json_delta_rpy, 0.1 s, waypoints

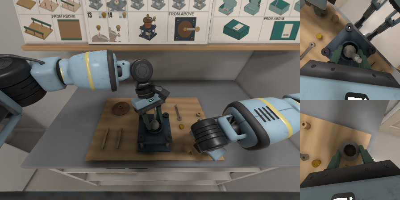R 356 -234 892, 22 -38 -90, -86 -51 0, 55. L 409 -17 984, -37 -24 -90, -53 85 0, 46. Base. Head 0 46. Camera 177 0 1351, 70 0 -72, 0 -100 0

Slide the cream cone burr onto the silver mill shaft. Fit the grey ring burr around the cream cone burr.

{"right": {"position": {"x": -0.1, "y": -0.1, "z": 0.6}, "rotation": {"roll": 0.1, "pitch": 0.4, "yaw": 0.0}, "grip": 0.41}, "left": {"position": {"x": 15.5, "y": 11.6, "z": 28.8}, "rotation": {"roll": 0.0, "pitch": 0.0, "yaw": 0.3}}, "base": {"forward": 0.0, "left": -0.1, "turn_left": 0.0}, "head": {"pan": 0.0, "tilt": -0.1}}
